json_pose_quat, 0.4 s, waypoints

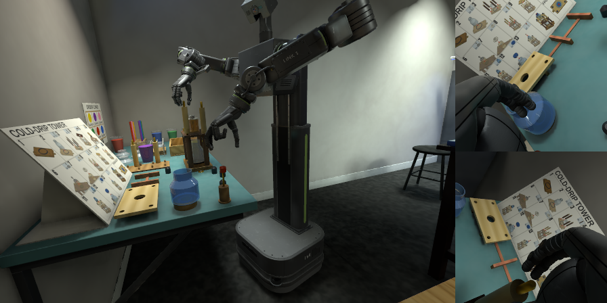R 498 -15 1040, 1 0 -100, 94 34 1, 33, tips 13 16 105, 20 62 105, 5 62 106, -8 34 55, -18 32 49. L 503 300 905, 0 0 -100, -87 50 0, 65, tips 13 0 105, 20 -78 105, 5 -78 105, -8 -34 55, -18 -33 50. Base. Camera 803 832 1032, -49 -84 -24, -85 52 -7
{"right": {"position": [0.498, -0.015, 1.040], "rotation": [0.002, 0.574, 0.819, 0.003], "gripper": 0.033, "thumb": [0.013, 0.016, 0.105], "index": [0.020, 0.062, 0.105], "middle": [0.005, 0.062, 0.106], "ring": [-0.008, 0.034, 0.055], "little": [-0.018, 0.032, 0.049]}, "left": {"position": [0.503, 0.300, 0.905], "rotation": [0.002, 0.500, -0.866, 0.000], "gripper": 0.065, "thumb": [0.013, 0.000, 0.105], "index": [0.020, -0.078, 0.105], "middle": [0.005, -0.078, 0.105], "ring": [-0.008, -0.034, 0.055], "little": [-0.018, -0.033, 0.050]}, "base": [0.000, 0.000, 0.000]}

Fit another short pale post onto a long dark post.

{"right": {"gripper": 0.017, "thumb": [0.013, 0.025, 0.105], "index": [0.020, 0.053, 0.106], "middle": [0.005, 0.052, 0.106], "little": [-0.018, 0.032, 0.050]}, "left": {"ring": [-0.008, -0.034, 0.056], "little": [-0.017, -0.033, 0.049]}}
